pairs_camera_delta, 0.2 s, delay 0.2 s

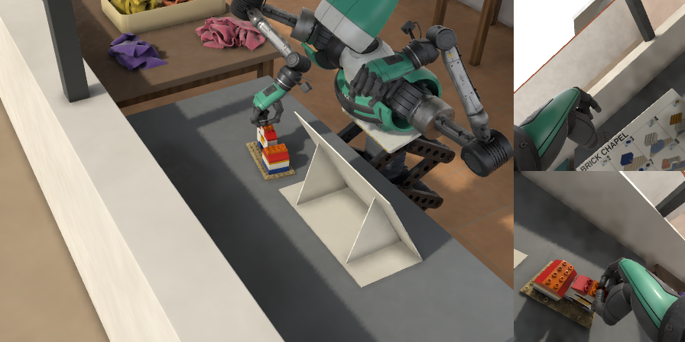R 29 -136 1895, -1 79 61, -94 21 -28, 0, tips 18 36 101, 19 58 102, 6 43 72, -10 40 63, -21 39 58. L 250 -168 1457, -35 79 51, 89 11 43, 24, tips 15 -20 124, 15 -74 125, 6 -43 74, -10 -40 66, -21 -39 60. Base. Camera 1189, 0 -78 -63

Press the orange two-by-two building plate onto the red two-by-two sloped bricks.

R: position x=+0 y=+0 z=+0 rotation rx=+0.1 ry=-0.3 rz=-0.1 grip=-1 thumb thumb_x=+1 thumb_y=+3 thumb_z=+2 index index_x=+0 index_y=-1 index_z=+4 middle middle_x=+0 middle_y=+0 middle_z=-5 ring ring_x=+0 ring_y=+0 ring_z=-5 little little_x=+0 little_y=+0 little_z=-4 | L: position x=-2 y=+1 z=-1 rotation rx=+0.1 ry=+0.1 rz=-0.1 grip=-1 thumb thumb_x=+0 thumb_y=+1 thumb_z=+0 index index_x=+0 index_y=+0 index_z=+0 middle middle_x=+0 middle_y=+0 middle_z=+0 ring ring_x=+0 ring_y=+0 ring_z=+0 little little_x=+1 little_y=+0 little_z=-1 | base forward=+0 left=+0 turn_left=+0.0
